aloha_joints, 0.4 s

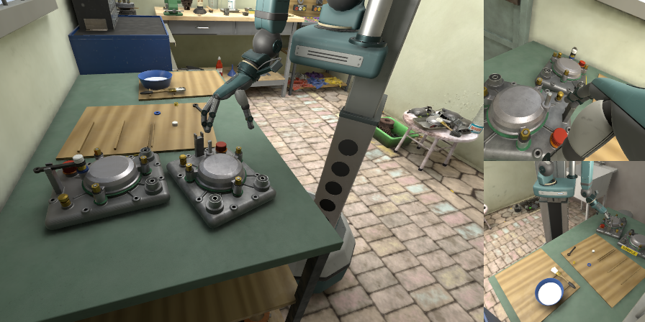R joints -70 41 136 -40 33, 184 430 920, -25 26 -93, 71 70 1, 96, tips 15 -12 123, 21 105 124, 4 106 125. Torso joints 747. Base. Camera -133 946 1251, 38 -71 -59, -86 -50 6
[-1.221, 0.723, 2.377, -0.696, 0.570, 1.00, 0.015, -0.012, 0.123, 0.021, 0.105, 0.124, 0.004, 0.106, 0.125, 0.747, 0.000, 0.000, 0.000]

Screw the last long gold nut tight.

[-1.233, 0.726, 2.374, -0.741, 0.255, 0.73, 0.015, 0.006, 0.125, 0.021, 0.090, 0.125, 0.004, 0.092, 0.125, 0.747, 0.000, 0.000, 0.000]
